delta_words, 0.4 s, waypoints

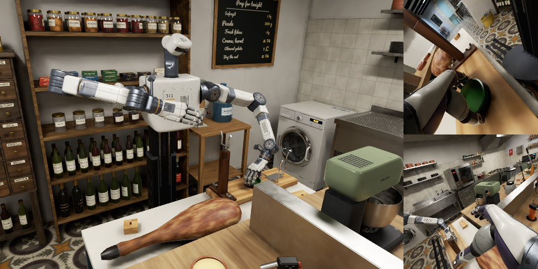R -46 329 1118, 43 56 70, 89 -14 -44, 96, tips 16 -12 123, 21 106 124, 4 106 125, -12 107 121, -28 104 102. L 309 790 1419, -1 99 -13, 85 7 53, 85, tips 17 4 124, 21 -97 126, 4 -95 125, -12 -91 121, -27 -92 108. Base. Camera 841, 1 34 94, 100 -3 0

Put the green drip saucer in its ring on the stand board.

R near 1t500501500i500500501m500501500r500500500l500499500 L left 1 down 4 near 3 tipaway 0 close 16t498490501i500502501m500501500r500500500l500498499 B500500500
